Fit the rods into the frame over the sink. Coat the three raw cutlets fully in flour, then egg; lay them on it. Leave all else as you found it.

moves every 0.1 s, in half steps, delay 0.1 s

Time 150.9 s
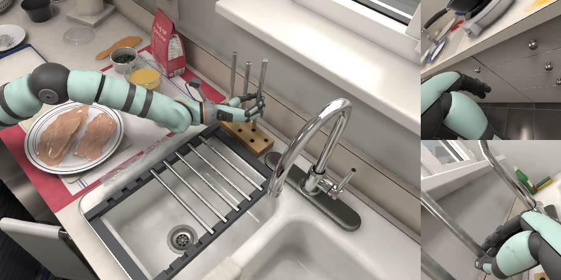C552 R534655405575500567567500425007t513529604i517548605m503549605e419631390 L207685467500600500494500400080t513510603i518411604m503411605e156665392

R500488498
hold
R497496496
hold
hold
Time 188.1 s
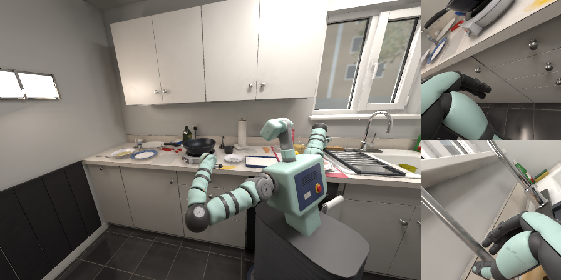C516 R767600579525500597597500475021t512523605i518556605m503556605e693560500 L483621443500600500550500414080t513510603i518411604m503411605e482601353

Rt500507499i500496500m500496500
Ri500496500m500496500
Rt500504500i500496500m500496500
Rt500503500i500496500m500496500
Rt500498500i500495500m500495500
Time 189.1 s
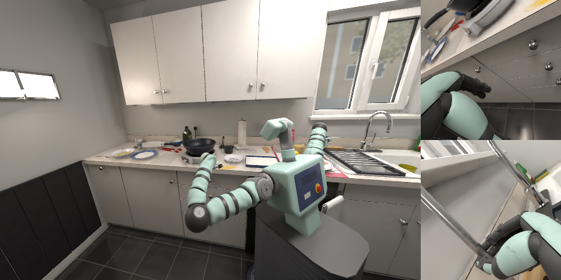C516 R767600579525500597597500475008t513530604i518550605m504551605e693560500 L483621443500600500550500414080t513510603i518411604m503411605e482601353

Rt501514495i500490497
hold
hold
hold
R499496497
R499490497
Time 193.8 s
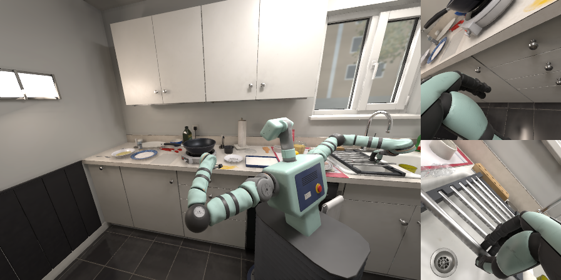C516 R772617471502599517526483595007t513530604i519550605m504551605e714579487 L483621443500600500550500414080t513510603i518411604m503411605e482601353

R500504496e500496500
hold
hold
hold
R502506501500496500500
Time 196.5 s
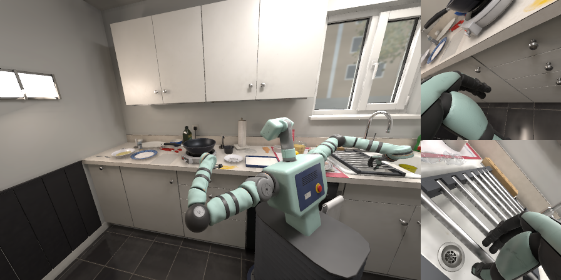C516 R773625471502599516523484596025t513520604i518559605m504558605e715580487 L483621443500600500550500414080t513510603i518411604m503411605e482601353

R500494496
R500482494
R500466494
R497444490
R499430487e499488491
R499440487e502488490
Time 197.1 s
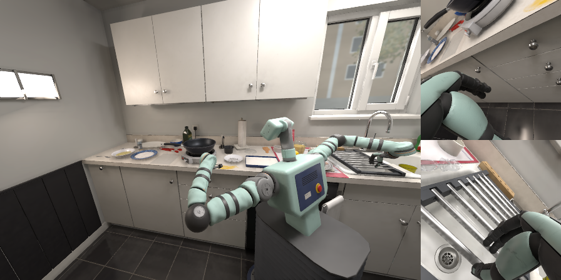C516 R772618470502599516523484596025t513520604i518559605m504558605e715579486 L483621443500600500550500414080t513510603i518411604m503411605e482601353

R500458489e501490492
R500468494e499488493
R500478496e498488495
R500488496
hold
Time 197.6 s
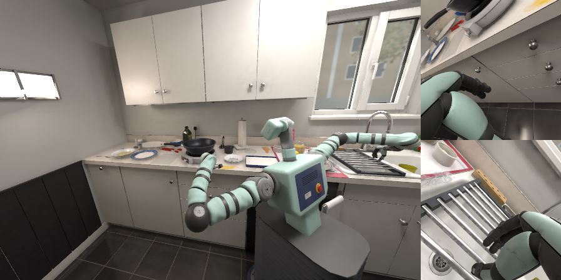C516 R772607468502599515523485596025t513520604i518559605m504558605e715576484 L483621443500600500550500414080t513510603i518411604m503411605e482600353

R501498498
hold
hold
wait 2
R502492496 L501490498
R502484496e501482498 L502480496e504476495
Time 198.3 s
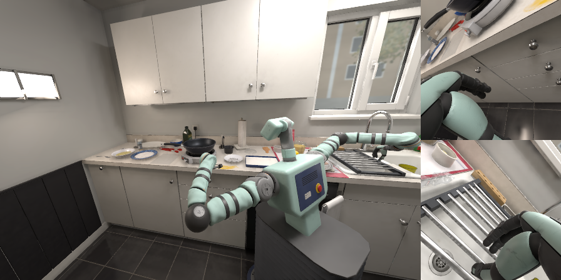C516 R772607468502599516523484596025t513520604i518559605m504558605e715576484 L483621443500600500550500414080t513510603i518411604m503411605e482601353

R502476496e501466498 L502472496502500501500e506458490
R500468494e499456497 L502464494e506448490
R500462494502500501500e499452497 L502460494e506442491
R501452498e499448497 L499454497e505436493
R501446498e499446497 L498448499e505432493
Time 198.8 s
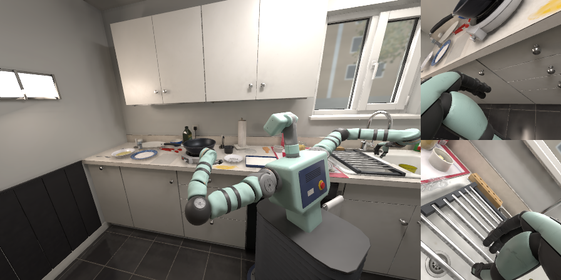C516 R773600468502599516523484596025t513520604i518559605m504558605e715567483 L483613442500600501551501414080t513510603i518411604m503411605e484589351

R499446497e499446497 L501448498e505434493
R499450497e497446497 L501452498e507436494
R501460498e496450498 L501458498e507440494
R501462498e499454497 L501460498e507444494
R499460497e499454497 L501462498e505446493
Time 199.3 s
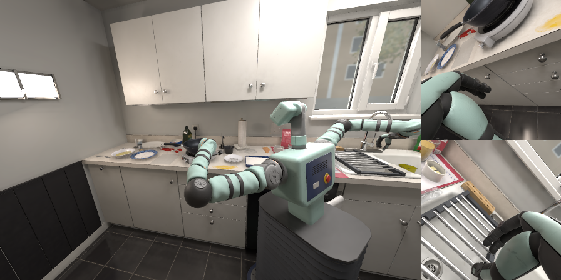C516 R773587467502599516523484596025t513520604i518559605m504558605e715552483 L483600442500600501551501414080t513510603i518411604m503411605e485571350

R498458499e497450497 L498460499e507442494
R500458500e497452497 L498460499e506444496
R501460498e499456497 L501462498e506448496
R500460500e499454497 L501460498e506444496
R498458499e497452497 L500458500e506438496
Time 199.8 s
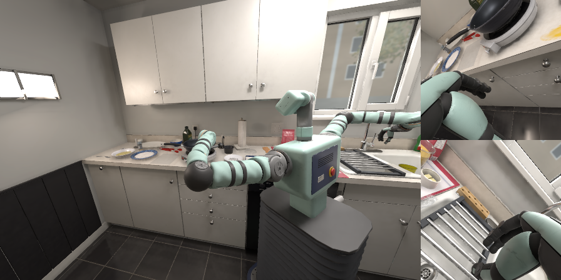C516 R773576467502599516523484596025t513520604i518559605m504558605e714539482 L483589442500600501550501414080t513510603i518411604m503411605e486555349

R498458499e497452497 L498460499e508440497
R500464500e497456497 L498464499e506444496
R500460500e497456497 L500462500e505444498
R498458499e497454497 L500460500e507440499
R498460499e497454497 L498462499e507440499
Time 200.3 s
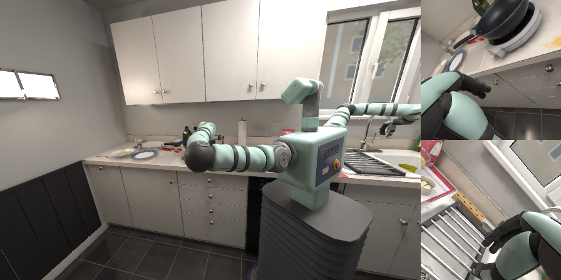C516 R773565468502599516523484596025t513520604i518559605m504558605e713526481 L483579443500600501550501414080t513510603i518411604m503411605e488539348

R500458500e497454497 L498460499e507440499
R500458500e496454498 L500460500e509436499
R498458499e496454498 L500460500e511434500
R498458499e496456498 L498460499e510436502
R499458502498500499500e496456498 L498460499e510434502
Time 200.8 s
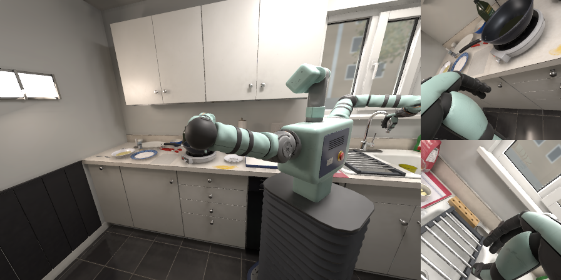C516 R772555468502599516523484596025t513520604i518559605m504558605e712513480 L483568443500600501550501414080t513510603i518411604m503411605e491521348

R499458502e496450498 L498460499e511426505
R498454499e497448497 L498458499e515420506
R498454499e498450495 L498458499e515424506
R498456499e497452497 L500458500e512432507
R498458499e497452497 L500460500e511434509
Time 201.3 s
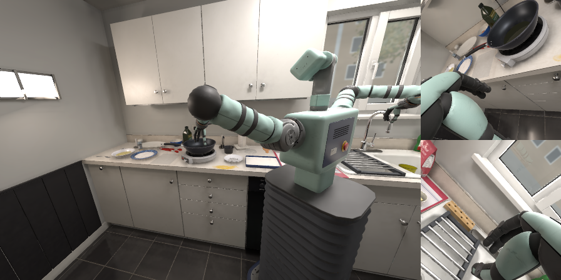C516 R773543468502599516523484596025t513520604i518559605m504558605e711500480 L483557443500600501550501414080t513510603i518411604m503411605e494500349

R499462502e499452497 L497464501498500499500e511434509
R497470501e499456497 L497472501e510438513
R497478501e499468497 L498480499e508454507
R498486499e499482497 L498488499e507474505
R498494499e499494497 Le504490502
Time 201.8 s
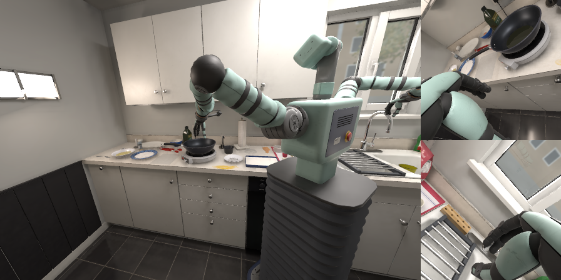C516 R772534468502599516523484596025t513520604i518559605m504558605e711488479 L483548443500600500550500414080t513510603i518411604m503411605e497484352

hold
hold
hold
hold
B502501503
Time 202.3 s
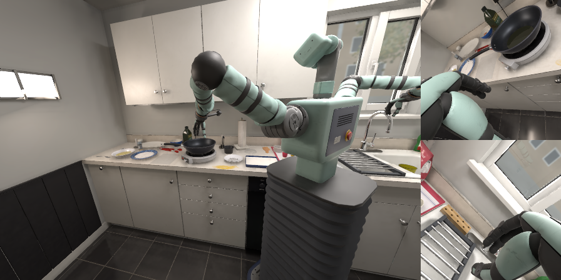C516 R772534468502599516523484596025t513520604i518559605m504558605e711487479 L483548443500600500551500414080t513510603i518411604m503411605e498482352

B507507513
B512513525
B513513526
B508508516
L495500502
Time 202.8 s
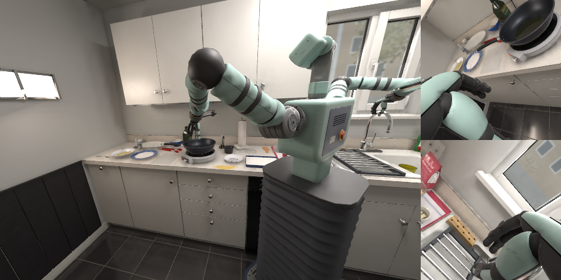C516 R761534480501599516517484597025t513520604i518559605m504558605e700487486 L474548436500600500556500417080t513510603i518411604m503411605e495482347

hold
hold
hold
hold
hold
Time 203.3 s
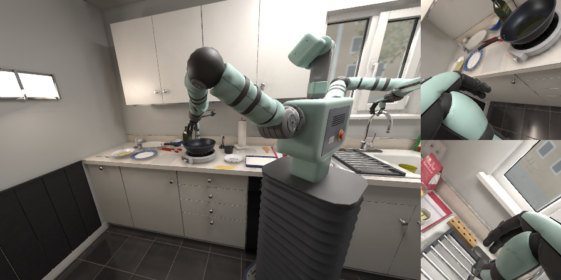C516 R762535480501599516517484597025t513520604i518559605m504558605e699487487 L475547435499600500556500417080t513510603i518411604m503411605e495482346

hold
hold
hold
hold
R505504498501500503500
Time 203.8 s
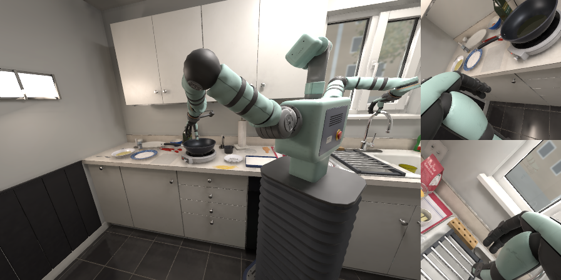C516 R760534481501599516516484597025t513520604i518559605m504558605e699487487 L473548436500600500556500417080t513510603i518411604m503411605e495482346

R503514503507504505500 L503496499
R501528509514508512500
R499544513522514520500
R497562518530520527500e529524486
R497576523536526534500e536534485
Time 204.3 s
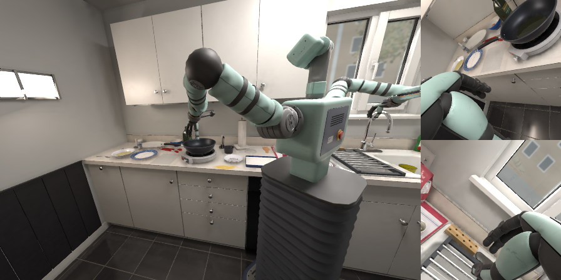C516 R761543483491595529527474593025t513520604i518559605m504558605e702488485 L474548436500600500556500417080t513510603i518411604m503411605e495482346

R496586526544532541500e539536479
R490592530549538550500e544540470
R485596533554546559500
R478594532560552565500
R472592532562558570500e543560459
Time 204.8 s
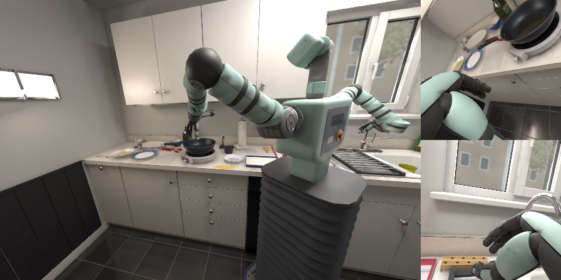C516 R758568493473560575572461557025t513520604i518559605m504558605e713499478 L474548435500600500556500417080t513510603i518411604m503411605e495482346

R471586529564564578500e540564454
R469580524566568583500e535566451
R461578521568572588500e528568453
R458576518570574593500e524574451
R453568515569576595500e517572448
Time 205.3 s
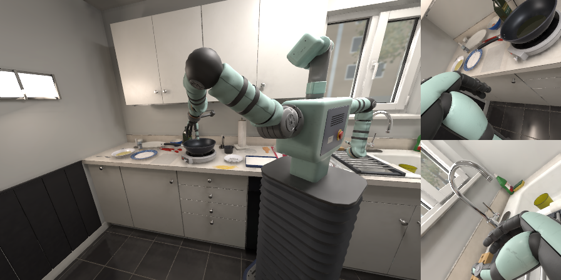C516 R751590501516489598597521487026t513520604i518559605m504558605e724518465 L474548435500600500556500417080t513510603i518411604m503411605e495482346

R446560515569576595500e511570446
R442550515568576594500e506564448
R439538516566574592500e499564450
R437524518565572589500e493564448
R440510521562570586500e491558449
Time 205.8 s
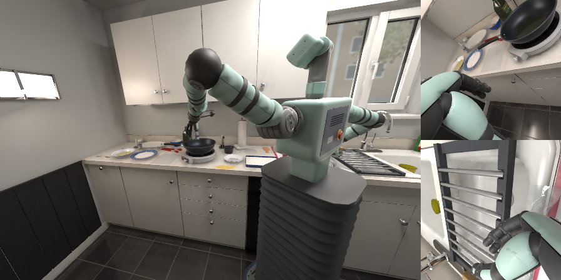C516 R738605503590489543521596482026t513520604i518559605m504558605e726539450 L474548436500600500556500417080t513510603i518411604m503411605e495482346

R443498522558566580500e487554452
R440490519556564581500e484550450
R421492513554566591500e477554445
R393492513549564602500
R379480516543558606500
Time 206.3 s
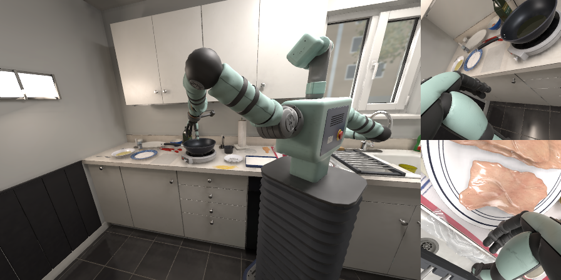C516 R717608506580560492450573546026t513520604i518559605m504558605e722555435 L474548436500600500556500417080t513510603i518411604m503411605e495482346

R386462516537550599500
R405450516529542583500
R432450513521532567500
R453458509515520549500
R474474507508512529500
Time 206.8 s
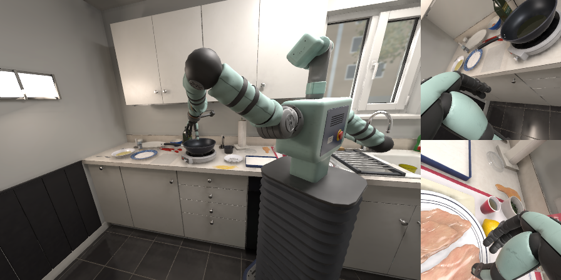C516 R689598510509600497444507583026t513520604i518559605m504558605e714565424 L474548435500600500556500417080t513510603i518411604m503411605e495482346

R488488504504506512500
hold
hold
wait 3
R501500503
hold
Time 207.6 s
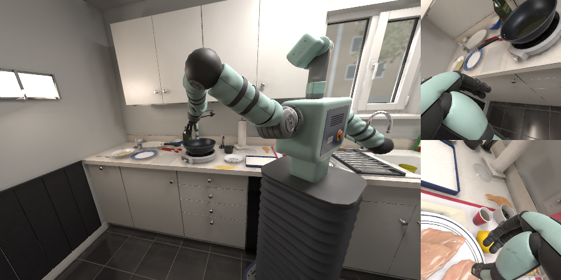C516 R686596511500600500447500585026t513520604i518559605m504558605e712567422 L474548435500600500556500417080t513510603i518411604m503411605e495482346

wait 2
Rt500498501i500502501m500499500
Rt500491502i499511502m500490493
Rt500480501i497521501m501482479
Rt500474499i496524499m501480464
Rt500477497i496520497m502488466
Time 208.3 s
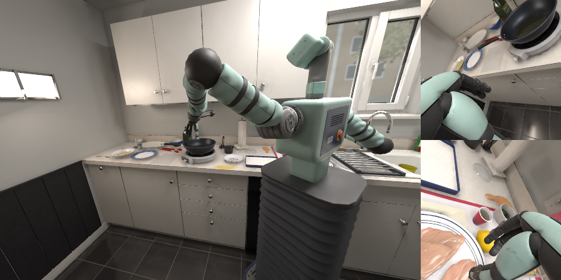C516 R687596511500600500447500585034t513512606i517569607m503548598e712567423 L474548435500600500556500417080t513510603i518411604m503411605e495482346

Rm501496478
hold
Rm500500497
hold
hold
hold
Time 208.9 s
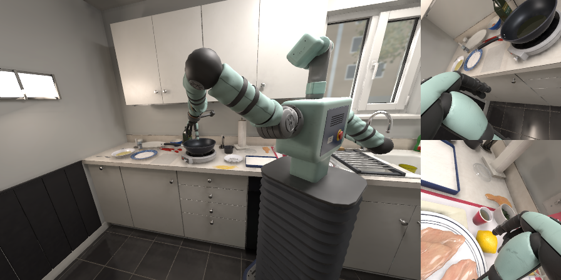C516 R687596511500600500447500585060t513490603i513588604m505537563e712567423 L474548435500600500556500417080t513510603i518411604m503411605e495482346

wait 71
R490526498497488497500t500508501i500495501e490514504
R478556495495474496500t500512497i500490496e483526510
R472568495493470495500t500515491i500488493e482526512
R473572493494468493500t500513487i500490489e481526516
R473574493494466493500t500510489i500491488e480524518
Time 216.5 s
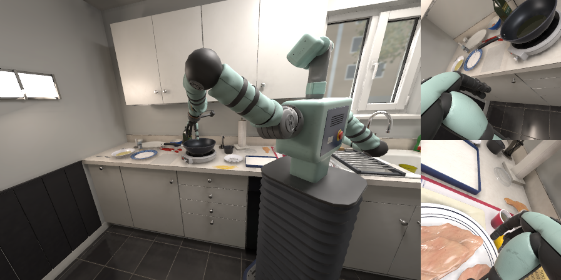C516 R682608510503600497433505574039t513504599i513575601m505537563e709571425 L474548435500600500556500417080t513510603i518411604m503411605e495482346

R473572493494470493500t500502499i500498499m500500499e482524518
R480554496495478496500t500499499i500500498e483518515
R488538497496486498500t500500499i500501500
R494526498t500505497i500495497m500500499
R498520499501498498500t500502498i500500498m500500501
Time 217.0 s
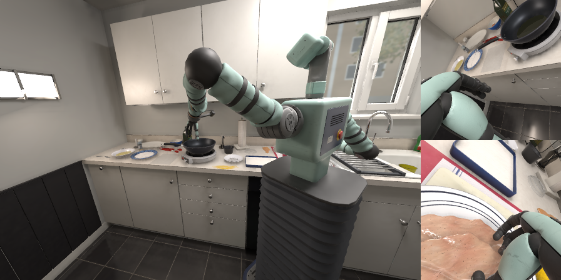C516 R677625508508599494418511557032t513509592i513570594m505537562e704577429 L473548436500600500556500417080t513510603i518411604m503411605e495482346

R500518500t500501500i500501500
R500516500t500505499i501496498m500500499
R500510500t500502499i500501500m500500499
Rt500505499i500498500
Rt500498500i499501500m500500501
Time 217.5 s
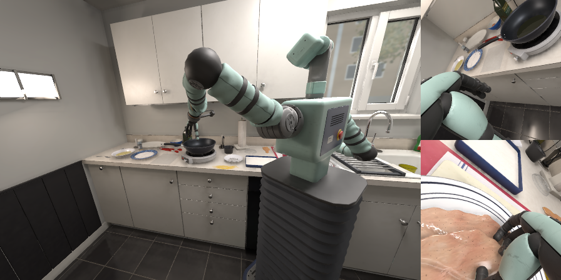C516 R677629508509599494418511557026t513513591i513567591m505537561e702579429 L473548435500600500556500417080t513510603i518411604m503411605e495482346

hold
Rt501500500i500497500
R502502501498500499500t501505500i500495501
R503500499497500497500
R503500499495500496500i501495501
R503502499495500496500i500495500
